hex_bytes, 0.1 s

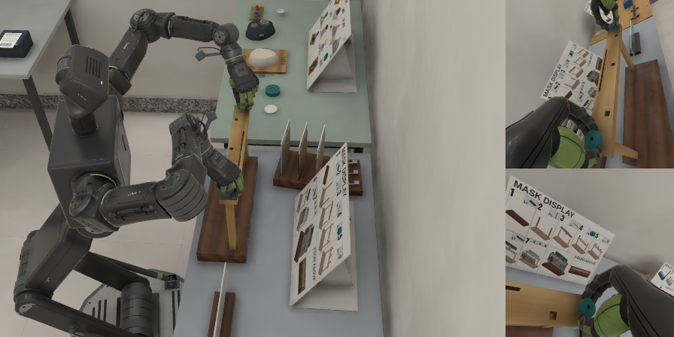R -110 1212 1136, 0 100 1, 89 0 -46, 21, tips 16 28 124, 23 64 125, 7 65 125, -10 42 56, -22 41 51. L -78 1211 1504, 1 100 0, -50 0 86, 22, tips 15 -27 124, 24 -63 126, 6 -63 125, -10 -42 56, -22 -42 51. Base. Camera 1508, -3 71 71, 100 4 0

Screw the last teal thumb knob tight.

7F47FA802808811AB9EE58008008008008008008008008008008008008008008008048058028097F5AB2EDE800800800800800800800800800800800800800800800800800800
